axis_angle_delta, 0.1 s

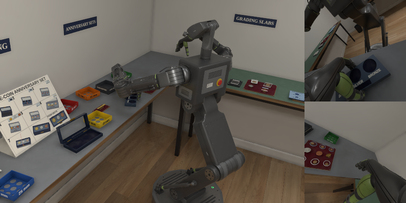R 471 -274 276, 0 0 -100, 100 0 0, 96, tips 15 -12 123, 21 106 124, 4 106 125, -13 107 122, -28 104 102. L 459 195 23, -1 0 -100, 67 74 -1, 71, tips 15 -4 125, 24 -90 126, 6 -90 125, -10 -40 60, -21 -39 54. Base. Camera -1049 1329 944, 67 -59 -45, -63 -77 6

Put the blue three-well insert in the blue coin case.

right position: 0.0 0.0 0.0; rotation: 0.83 0.56 0.03 0.1
left position: 0.0 0.0 0.2; gripper: 5.6; thumb: 0.1 -2.0 -0.1; index: -0.1 1.0 0.0; middle: 0.0 1.0 -0.1; ring: 0.0 -0.1 -0.2; little: 0.0 0.0 -0.2
base: 0.0 0.0 0.0
